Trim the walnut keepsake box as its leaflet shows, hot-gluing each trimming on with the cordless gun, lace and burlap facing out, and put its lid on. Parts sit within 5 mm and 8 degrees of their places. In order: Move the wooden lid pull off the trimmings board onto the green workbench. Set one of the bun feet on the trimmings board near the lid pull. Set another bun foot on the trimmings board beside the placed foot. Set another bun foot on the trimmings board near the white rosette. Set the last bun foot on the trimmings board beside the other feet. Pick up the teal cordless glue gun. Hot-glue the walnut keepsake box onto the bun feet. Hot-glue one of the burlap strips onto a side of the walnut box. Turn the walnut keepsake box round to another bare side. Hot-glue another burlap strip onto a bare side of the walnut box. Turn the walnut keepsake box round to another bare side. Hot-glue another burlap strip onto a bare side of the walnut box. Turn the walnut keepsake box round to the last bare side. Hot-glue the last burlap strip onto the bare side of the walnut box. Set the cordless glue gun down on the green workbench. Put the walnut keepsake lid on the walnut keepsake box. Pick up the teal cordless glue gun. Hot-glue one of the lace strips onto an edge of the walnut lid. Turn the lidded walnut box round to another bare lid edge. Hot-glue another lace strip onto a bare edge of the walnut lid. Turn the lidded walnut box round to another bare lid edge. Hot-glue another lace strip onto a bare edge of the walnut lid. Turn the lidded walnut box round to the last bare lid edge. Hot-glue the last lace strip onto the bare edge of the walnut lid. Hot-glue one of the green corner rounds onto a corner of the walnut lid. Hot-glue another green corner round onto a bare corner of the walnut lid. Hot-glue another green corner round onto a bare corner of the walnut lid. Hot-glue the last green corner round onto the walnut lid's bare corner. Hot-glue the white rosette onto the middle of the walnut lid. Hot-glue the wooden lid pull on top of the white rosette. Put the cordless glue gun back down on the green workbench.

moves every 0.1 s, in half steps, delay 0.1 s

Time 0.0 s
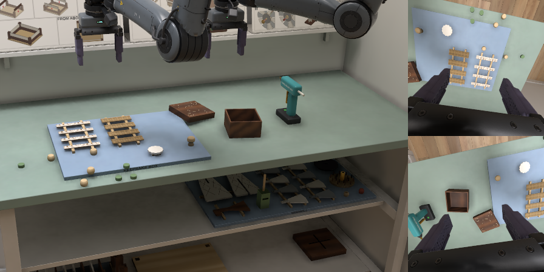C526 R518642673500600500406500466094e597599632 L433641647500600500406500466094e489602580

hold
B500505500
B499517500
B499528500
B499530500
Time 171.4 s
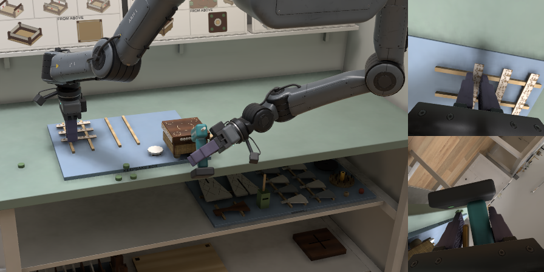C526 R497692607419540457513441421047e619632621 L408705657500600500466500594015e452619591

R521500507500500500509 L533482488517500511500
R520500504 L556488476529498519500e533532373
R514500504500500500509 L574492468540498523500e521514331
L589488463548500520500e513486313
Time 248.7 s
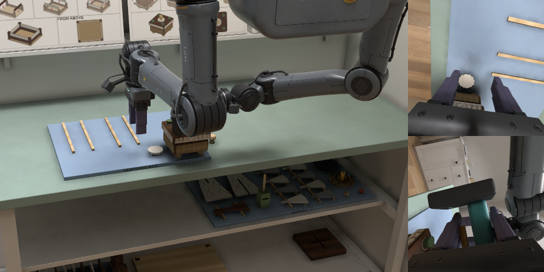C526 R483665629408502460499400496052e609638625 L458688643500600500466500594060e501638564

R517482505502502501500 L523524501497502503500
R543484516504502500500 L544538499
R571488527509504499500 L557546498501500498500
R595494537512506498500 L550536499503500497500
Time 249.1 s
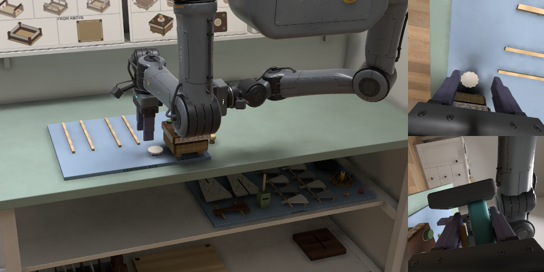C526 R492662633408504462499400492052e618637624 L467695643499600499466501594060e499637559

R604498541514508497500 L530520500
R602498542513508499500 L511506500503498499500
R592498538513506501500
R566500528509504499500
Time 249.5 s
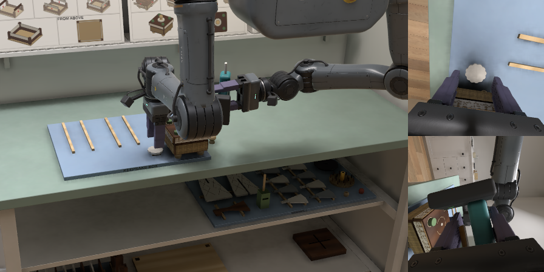C526 R514662642406509468497402482052e638633622 L471698643500600500466500594060e499637557

R539500516505502498500 L500500500
R516500509
hold
hold
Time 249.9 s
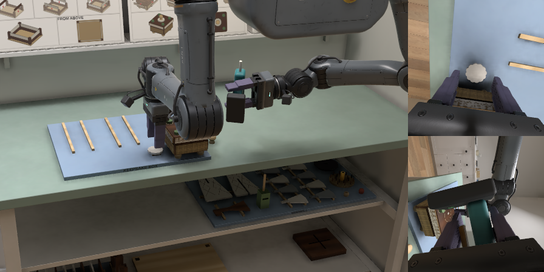C526 R520662644406511469496402479052e642631623 L471698643500600500465500594060e500637557

hold
L498508499
L498516499
L498526499
L499532502
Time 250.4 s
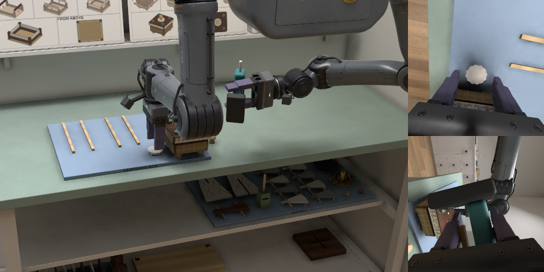C526 R520662644406511469496402480052e642631623 L471700643500600500465500594060e499637557

L500524500
L500512500
L500506500
hold
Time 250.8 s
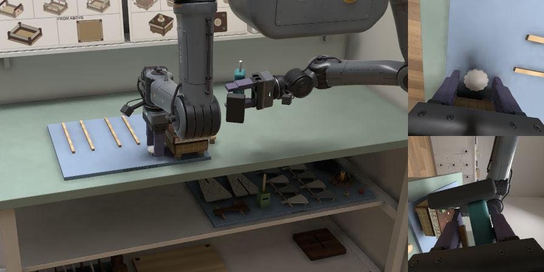C526 R520662644406511469496402480052e642631623 L471705643500600500465500594060e498637557

hold
L500500500500502500460
L500500500500500500460
L500500500500500500460
hold
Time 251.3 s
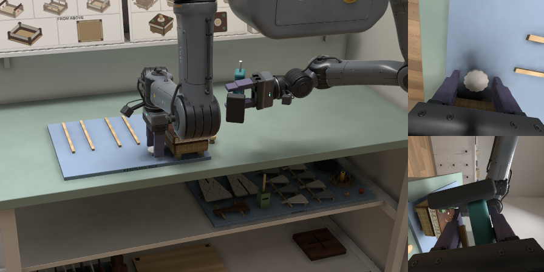C526 R519662644406511469496402480052e642631623 L471705643500600500466500594060e498637557

hold
L500500500500500500460
L500500500500500500490
L500500500500500500490
L500500500500500500490
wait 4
L500490500
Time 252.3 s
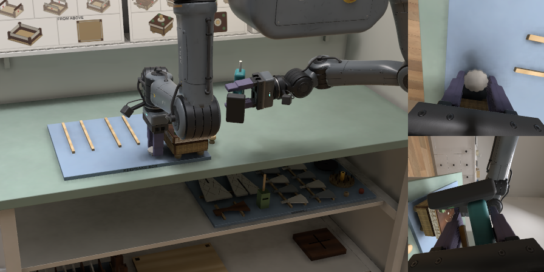C526 R520662644406511469496402480052e642631623 L471705643500600500466500594043e498637557

L497478501
L491458501500498504500
L486436503502496510500
L486418507507494514500
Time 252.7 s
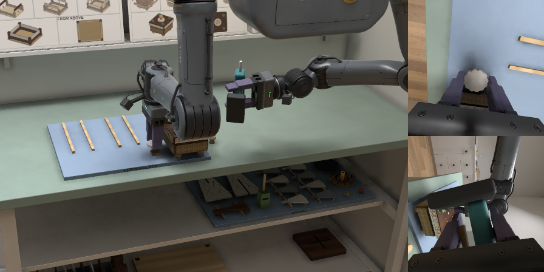C526 R520662644406511469496402480052e642631623 L469696643496600501465497594043e496637556

L498412514509494515500
L535426521506500507500
L571450527502504496500
L592482523496504490500
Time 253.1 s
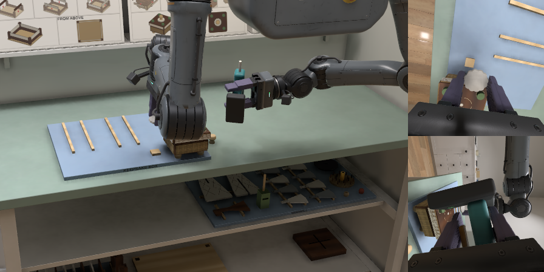C526 R519662644406511469496402480052e642631623 L476680647491599506464491593043e491637555

L594506513491504485500
L569514505492502488500
L540510502494500493500
L515506500497500497500
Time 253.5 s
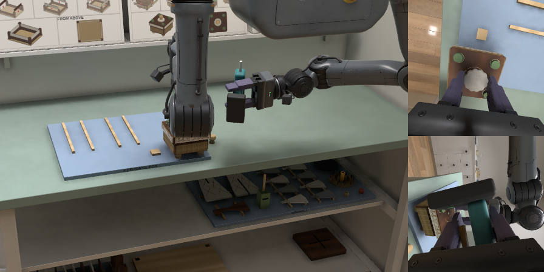C526 R520662644406511469496402480052e642631623 L491682649499600500465499594043e496637559

L504502502
hold
hold
L498506499
L498512499
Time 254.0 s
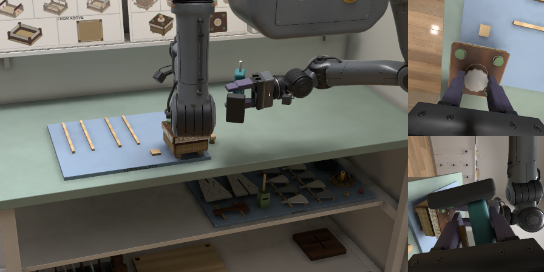C526 R520662644406511469496402480052e642631623 L492682649500600500465500594043e496637559

L500522500
L499526502
L499522502
L500514500
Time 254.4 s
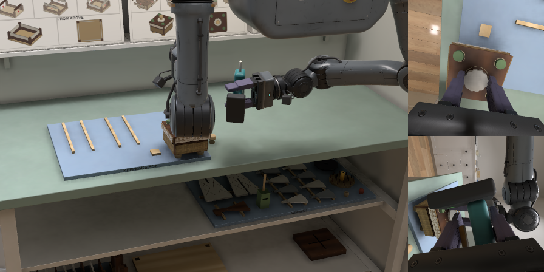C526 R520662644406511469496402480052e642631623 L492687649500600500465500594043e496637559

L500508500
L500504500500500500511
hold
hold
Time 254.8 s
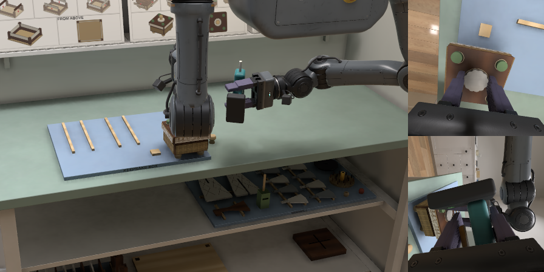C526 R519662644406511469496402480052e642631623 L492688649500600500465500594043e496637559

hold
hold
hold
R500498500502500501507 L498492499
R496500498 L496482498
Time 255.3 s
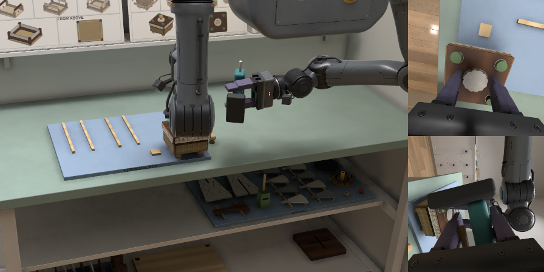C526 R519662644406511469496402479052e642631623 L492687649500600500465500594054e496637559

R483500493497500501500 L480474496
R467498486493498501500 L457470493500502500497e503500499
R435498475491496501500 L426484486499502502500e505500498
R410500467488494502500 L402502481e508500501
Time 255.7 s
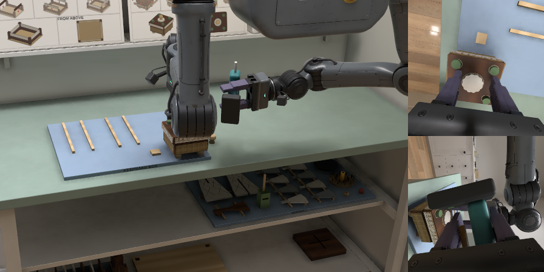C526 R512662641406509467497402483051e635634623 L482683648499600500466500594051e497637559

R396500459487492501500 L392516479499500502497e512500507
R394500458487492501500 L397522481500500500500e511502515
R405500463488494502500 L425520488501500498497e508502518
R422500468488496502500 L449514492e504502517
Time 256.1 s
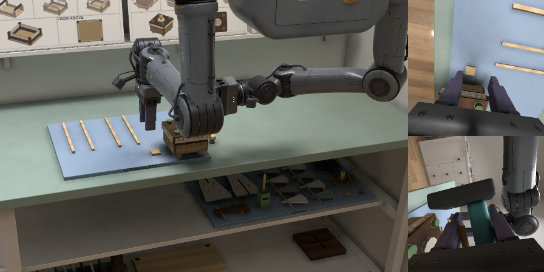C526 R489662632408503461499400493051e616638624 L461686643500600500466500594045e500638562

R454500481 L476506496
R482500492498498499500 L494502500
R496498498
hold
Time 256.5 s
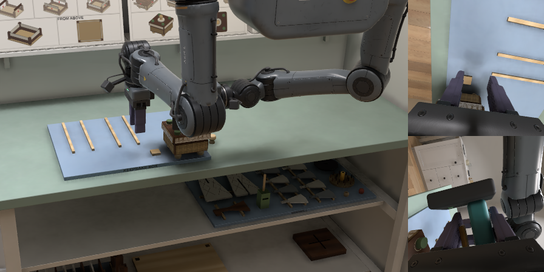C526 R483662629409502460499400496051e610638625 L458687643500600500466500594045e500638563

hold
hold
R500504500498502499490
R500508500
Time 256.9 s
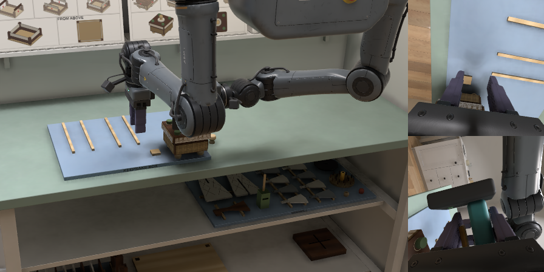C526 R483663629408502460499400496051e610638624 L458687643500600500466500594045e500638563

R500508500497502501500
R499506502497504501500
R499502502498502499490
R500500500500500500490
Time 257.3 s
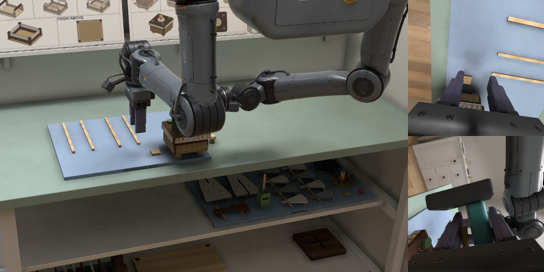C526 R483664629408502462499400498048e609638624 L458687643500600500466500594045e500638563

R499500502500500500490
R500500500500500500490
hold
hold
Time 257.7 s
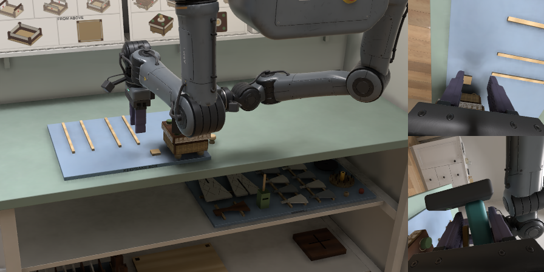C526 R483664629408502462499400498046e609638624 L458687643500600500466500594045e500638563

R500500500500500500509
hold
hold
R499498502500500500509
hold
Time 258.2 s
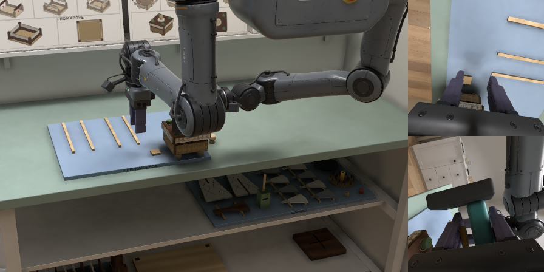C526 R483664629408502462499400498051e609638624 L458687643500600500466500594045e500638563

R500498500500500500509
hold
R500496500 L502500501
R506488502 L514498508
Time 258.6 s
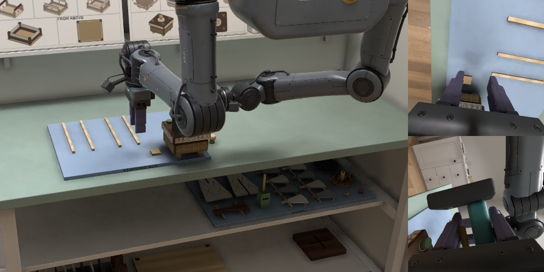C526 R483664629408502462499400498052e610638624 L458687643500600500466500594045e500638563

R516482504501500498500 L531494519501500503500
R541484515503502499500 L558486533502500505500
R569488527506504500500 L581478545503502503500
R594494535509504499500 L596474551504504500500
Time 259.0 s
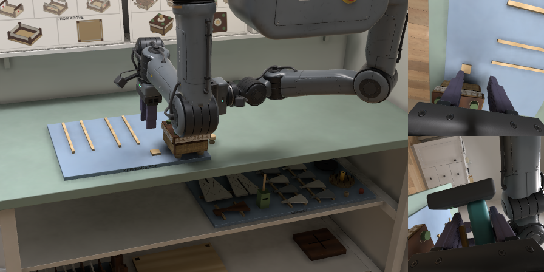C526 R491661632407503463499400495052e618638622 L470684650497600501466498594045e496638562

R606498542510504498500 L601472553506504496500
R608500543510506498500 L604480552505502493500
R608500543511506500500 L606492548503502493500
R609500541511504500500 L601514544500502494500
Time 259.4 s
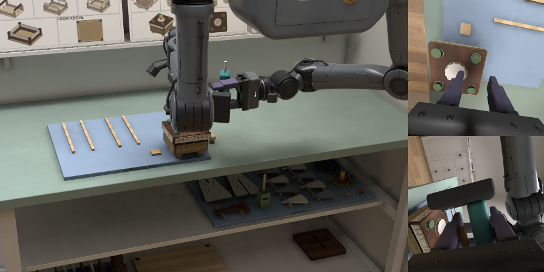C526 R515661642406507468497401487052e638633622 L493680661501600504468496595045e496638569

R602500540509504499500 L592538538498500495500
R581500534507504499500 L575562529496496498500
R557500524506502500500 L555572519495496502500
R528498512 L531558509494496504500
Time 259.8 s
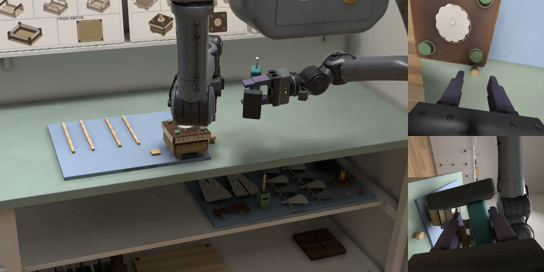C526 R534661649405510470496402481052e652627623 L510692668501600501467499594045e496638578

L516534504
L504516502
hold
hold
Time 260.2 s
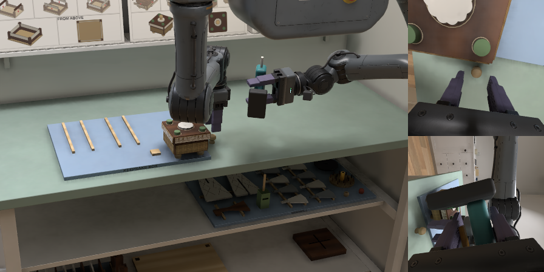C526 R535660650405510470496402481052e652626623 L512697668500600500466500594045e495638579

hold
L500508500
L500518500
L499530502
L499540502
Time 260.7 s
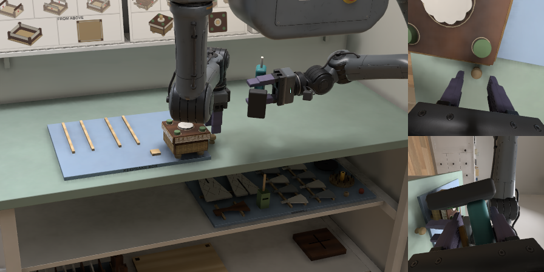C526 R535661650405510470496402481052e652626623 L512700668500600500466500594045e495638580

L500536500
L500526500
L500514500
hold
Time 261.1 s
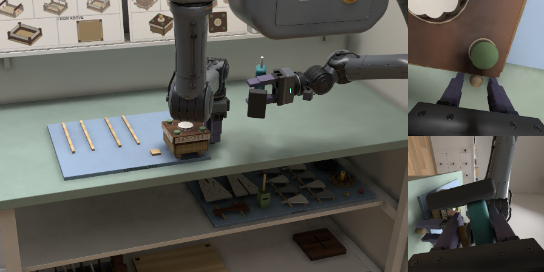C526 R535661650405510470496402481052e652626623 L512707668500600500466500594045e495638581

L500500500
L500500500500500500460
L500500500500500500460
L500500500500500500460
hold
L500500500500500500460
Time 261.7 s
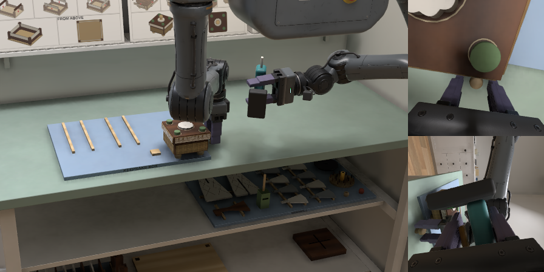C526 R535661650405510470496402481052e652626623 L512707668500600500466500594035e495638581

L500500500500500500472
hold
hold
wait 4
L500492500
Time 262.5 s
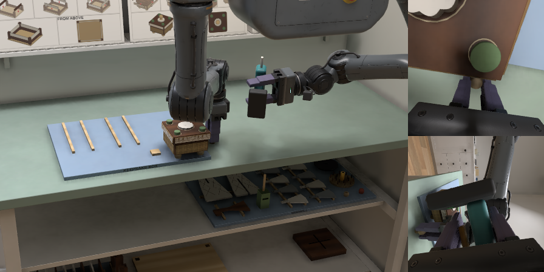C526 R535661650405510470496402481052e652626623 L512707668500600500466500594022e495638581

L498480499
L496456498504498500500
L494434493509496499500
L489414485513494499500
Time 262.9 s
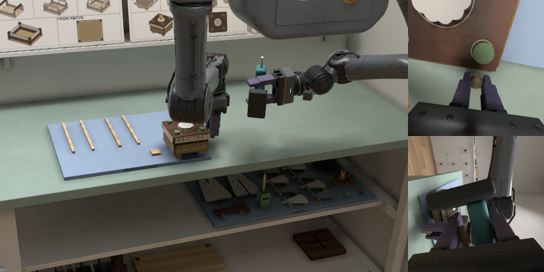C526 R535660650405510470496402481052e652626623 L511698668501600504464497593022e495638577

L478406476516494498500
L459416459510498498500
L441436445500504500500e507496442
L431462437488506502500e507496457
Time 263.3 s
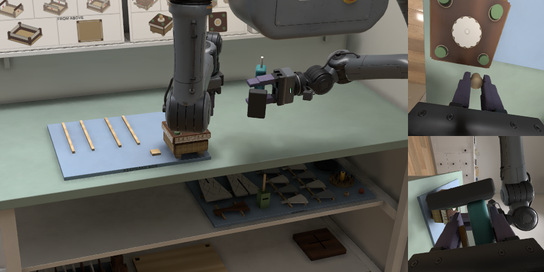C526 R535661650405510470496402481052e652626623 L503680659502599511463490593022e495638564

L432484439481504503500e504496474
L450494458485504505500
L472500478490502502500
L489502491
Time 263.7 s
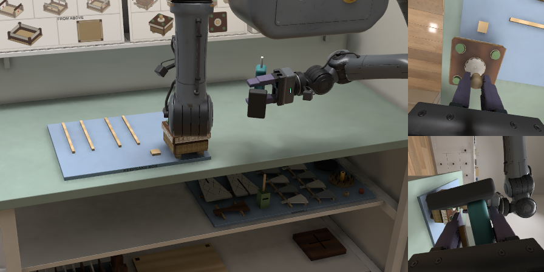C526 R535661650405510470496402481052e652626623 L492677650500600501466499594022e495637560

hold
hold
hold
L499504502
L500512500
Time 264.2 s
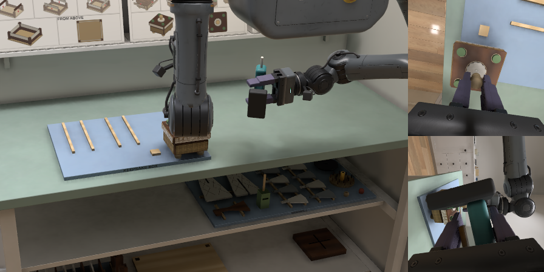C526 R535661650405510470496402481052e652626623 L492678649500600500466500594022e495637560

L500520500
L500526500
L500524500
L500516500
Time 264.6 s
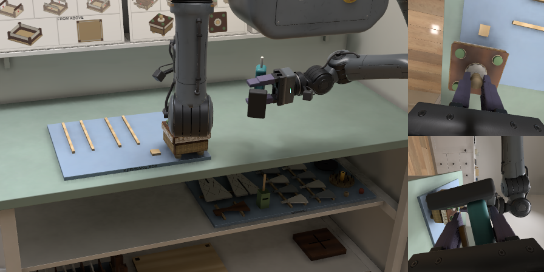C526 R535661650405510470496402481052e652626623 L492682649500600500466500594022e495637559

hold
L500502500499500502514
hold
hold
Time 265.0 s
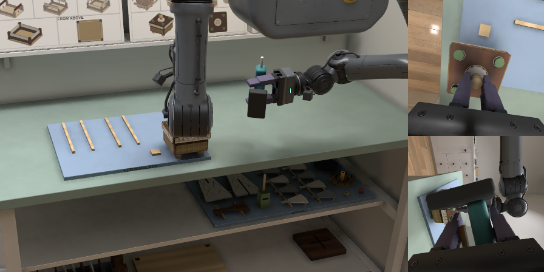C526 R535661650405510470496402481052e652626623 L492684649500600500466500594022e494637559

hold
hold
hold
hold
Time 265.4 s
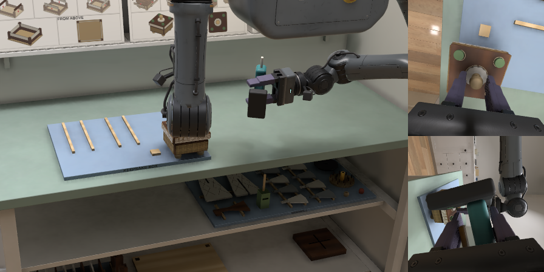C526 R535661650405510470496402481052e652626623 L492684649499600500466500594036e494637559

hold
L500490500
L500480500
L500468500
L500460500
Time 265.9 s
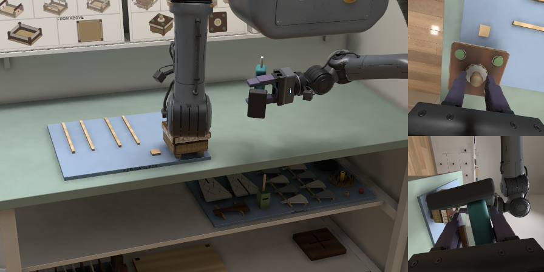C526 R535661650405510470496402481052e652626623 L492680649499600500466500594036e494637560

L499466502
L499480502
hold
hold
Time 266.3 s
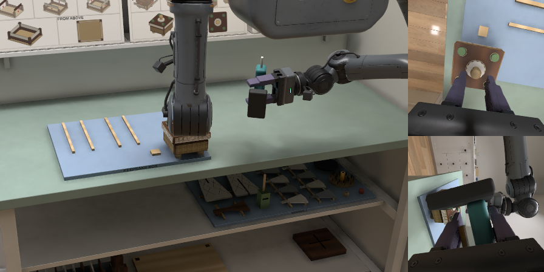C526 R535661650405510470496402481052e652626623 L492675649499600500466500594036e495638561

hold
R500502500 L500498500
R500510500e502510496 Le504510502
R500518500e502520496 Le505522504
R500526500e503528499 Le501530507
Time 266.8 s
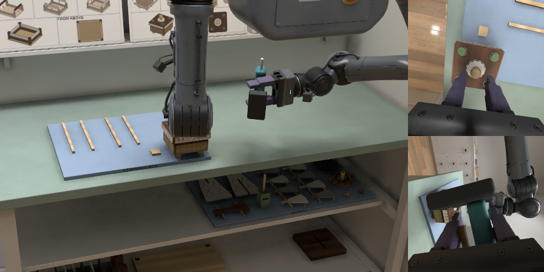C526 R535663650405510470496402481052e652628623 L492675649499600500466500594036e495640561

R500530500e503532499 Le501534509
R500530500e501532498 Le502534510
R500526500e501528498 L500500500e501530509
R500520500e503522499 Le500524506
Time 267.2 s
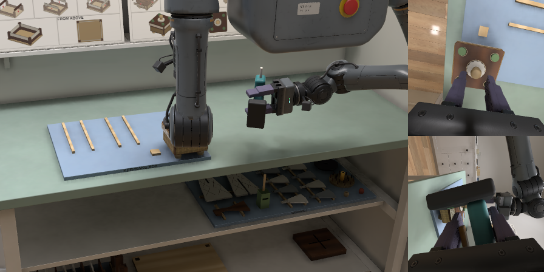C526 R535670650405510470496402481052e652635622 L492675649499600500466500594036e495647563

R499512502e503514499
Re501504498
hold
R500500500
hold
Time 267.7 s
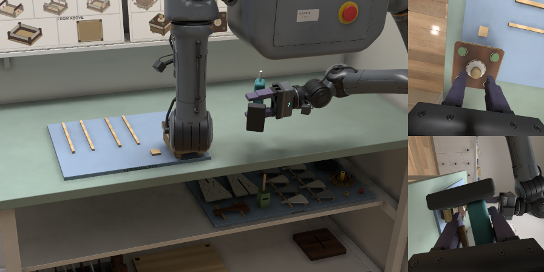C526 R535671650405510470496402481052e652637623 L492675649499600500466500594036e495649564

hold
R506502516501504507507 L488508493506500500514
R514506534504508517500 L470516483513500501500
R527510561507512529500 L447524467515500500500
R538512585514514540500 L425532456514500502500
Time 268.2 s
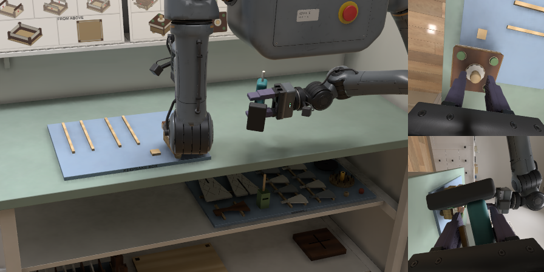C526 R537672655403502474504402479052e651638625 L487677647499600506466494594043e498648555

R547514600522512542500 L411536448504500502500
R548516602529510534500 L406536446493502501500
R549514601540504523500 L413534453487500501500
R550516592547498513500 L427530461485500500500
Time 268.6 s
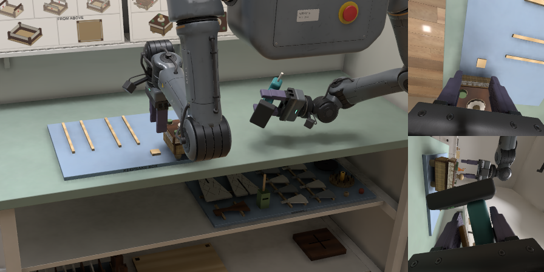C526 R547676676404478480528413460051e645634646 L468685635499600506466494594050e505646551

R549518585553494503500 L452520476490500498500
R546520576557490493500 L477512488
R543524563560488486500 L493506497
R538528555560490482500
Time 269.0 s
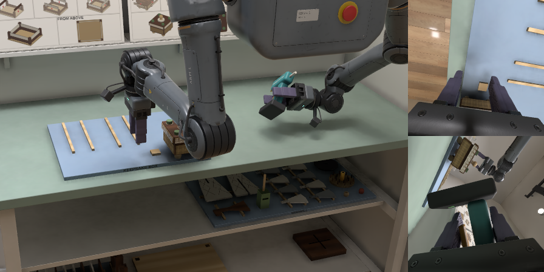C526 R558680694406489467532436430051e640620670 L459689630500600501466500594050e506646553

R533532546557490478500
R532532544556490476500
R530534543556490476500
R529534540554490475500
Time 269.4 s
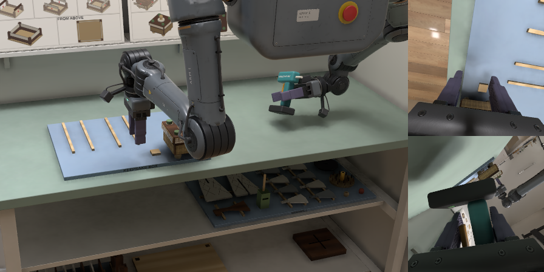C526 R565687705410520462531468411051e642610677 L459689630500600501466500594050e506646553

R525530534547494476500
R519524527536496480500
R511514515520498489500
R504504506509498495500
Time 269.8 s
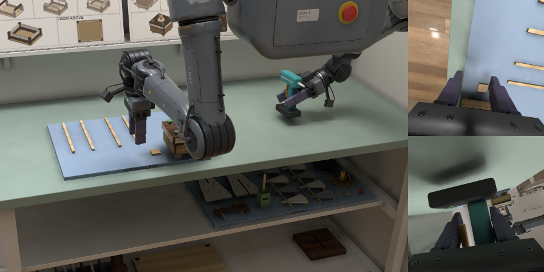C526 R570693712417545468532492406051e646606678 L459689630500600500466500594050e506646553

hold
hold
R500504500499502502500
R499512502
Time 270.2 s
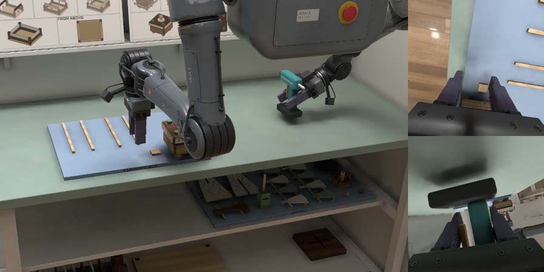C526 R570693712417547468533494406051e646606678 L459689630500600501466500594050e506646553

R499518502501502503500
R497520501503504503500
R499518502
R500514500500500500519
